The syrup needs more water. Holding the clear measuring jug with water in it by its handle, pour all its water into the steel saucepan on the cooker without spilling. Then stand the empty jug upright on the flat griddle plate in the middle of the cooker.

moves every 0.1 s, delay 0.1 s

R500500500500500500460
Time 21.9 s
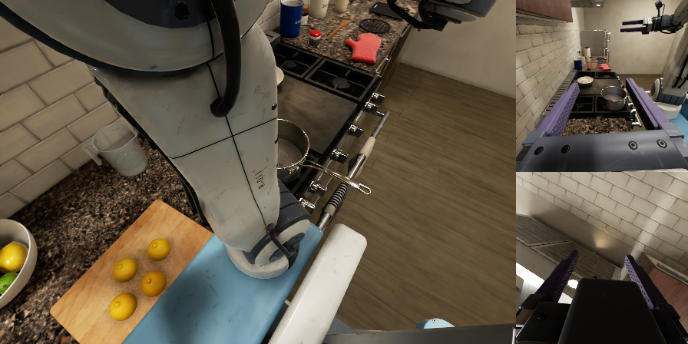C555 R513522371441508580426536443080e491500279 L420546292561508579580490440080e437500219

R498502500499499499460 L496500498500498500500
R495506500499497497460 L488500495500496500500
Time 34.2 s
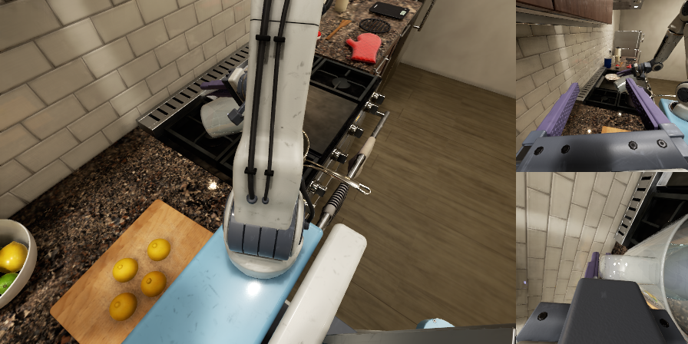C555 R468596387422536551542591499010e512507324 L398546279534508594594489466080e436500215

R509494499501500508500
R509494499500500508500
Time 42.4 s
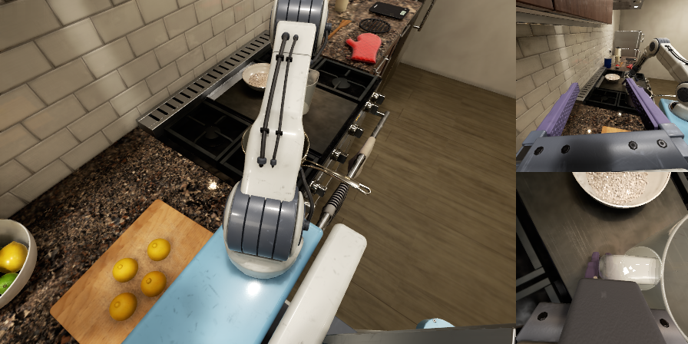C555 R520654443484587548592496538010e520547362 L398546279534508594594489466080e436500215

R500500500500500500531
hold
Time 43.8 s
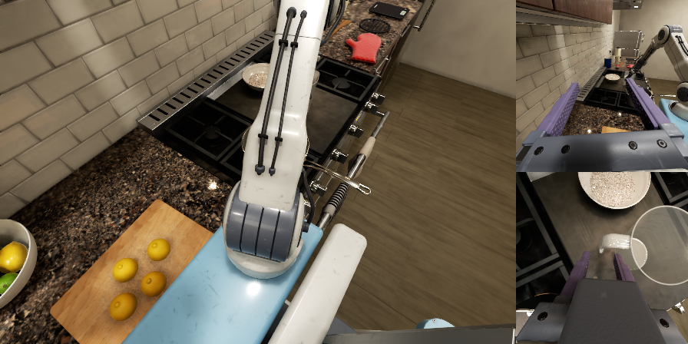C555 R524632431485586548592495538041e520525347 L398546279534508594594489466080e436500215

R508454473
R507464479
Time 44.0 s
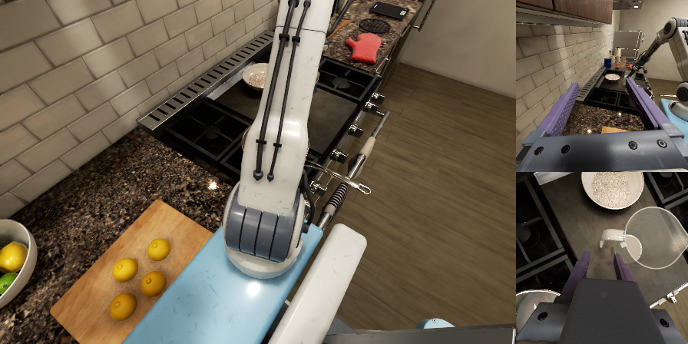C555 R526623426485586548592495538041e520519341 L398546279534508594594489466080e436500215

R504475485
R503485492
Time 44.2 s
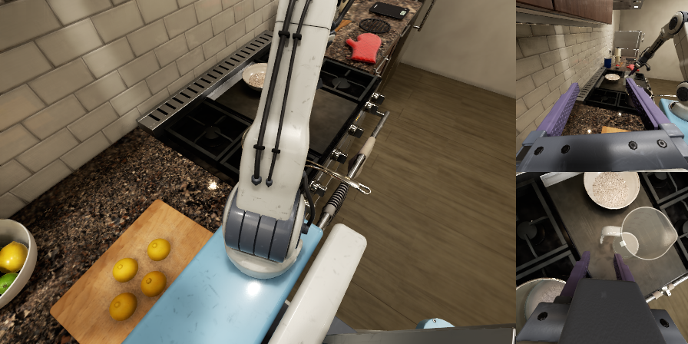C555 R527618423485586548592495538041e520516337 L398546279534508594594489466080e436500215

hold
hold
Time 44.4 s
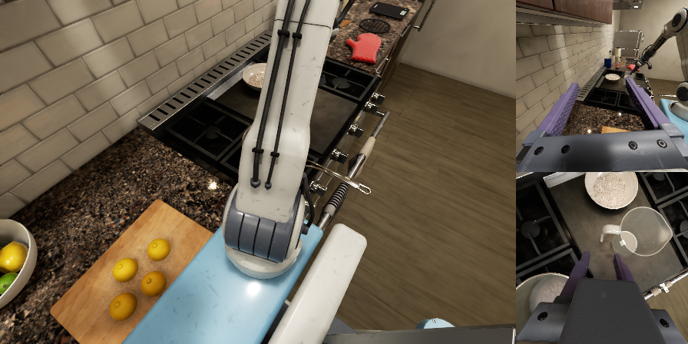C555 R527615422485586548592496538041e520515336 L398546279534508594594489466080e436500215

hold
hold
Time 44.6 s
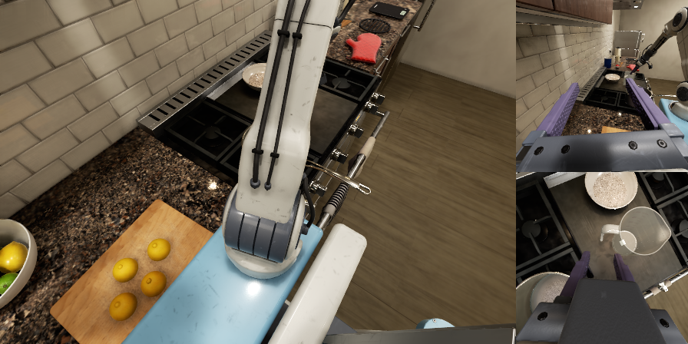C555 R528615421485587548592496538041e520515336 L398546279534508594594489466080e436500215

hold
hold
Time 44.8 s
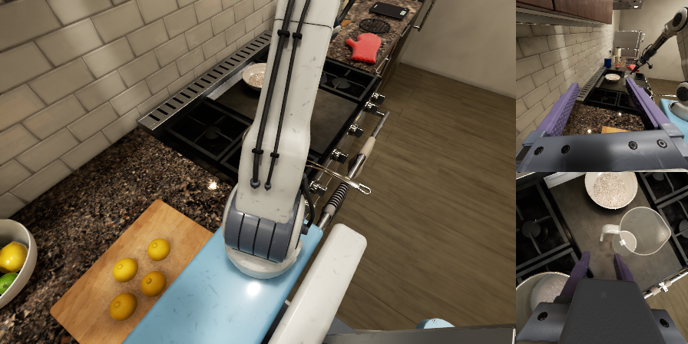C555 R528615422485587548592496538041e520515336 L398546279534508594594489466080e436500215

hold
hold
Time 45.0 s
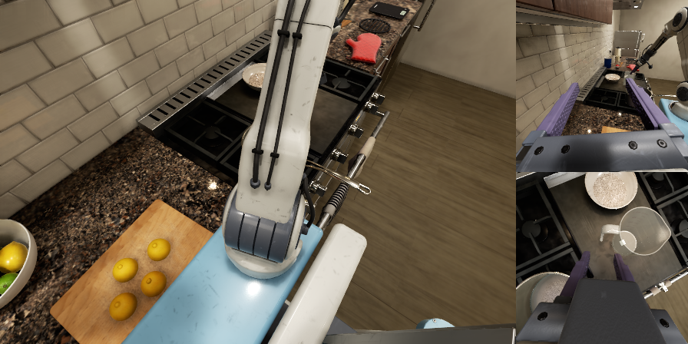C555 R527615422485587548592496538041e520515336 L398546279534508594594490466080e436500215

hold
hold
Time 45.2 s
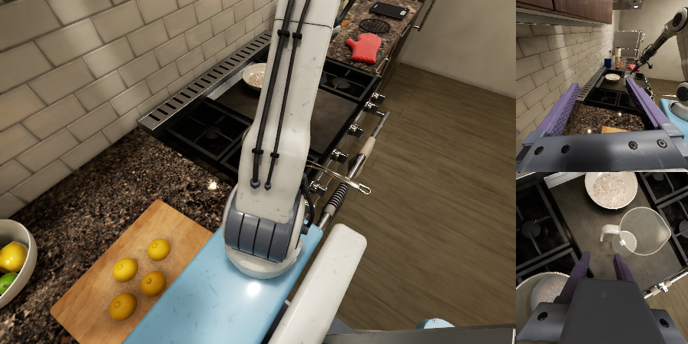C555 R527615422485587548592496538041e520515336 L398546279534508594594490466080e436500215

hold
hold
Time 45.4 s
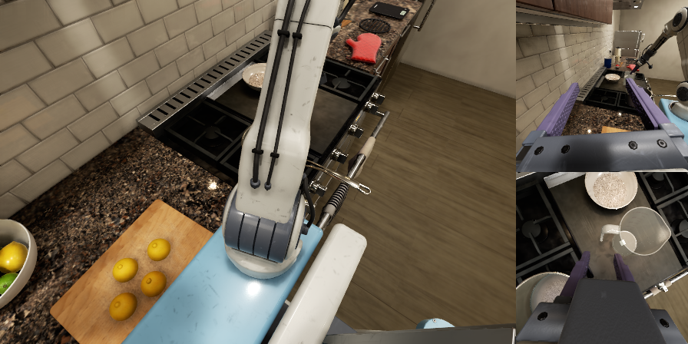C555 R527615422485587548592496538041e520515336 L398546279534508594594490466080e436500215

hold
hold
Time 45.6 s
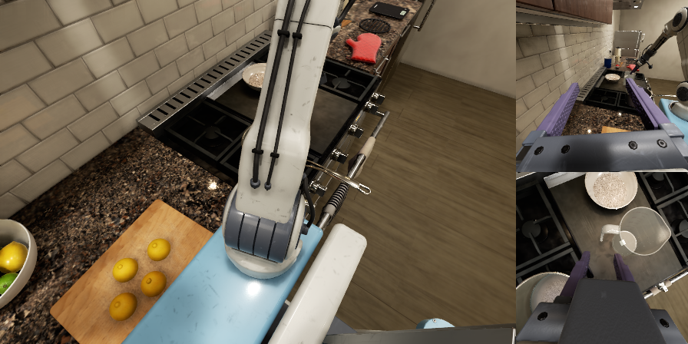C555 R527615422485587548592496538041e520515336 L398546279534508594594489466080e436500215

hold
hold
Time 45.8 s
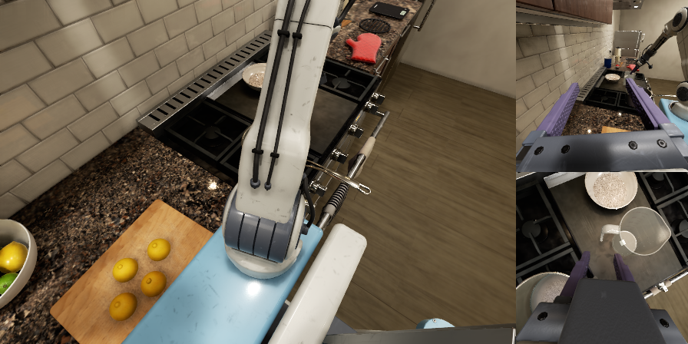C555 R527615422485587548592496538041e520515336 L398546279534508594594489466080e436500215

done
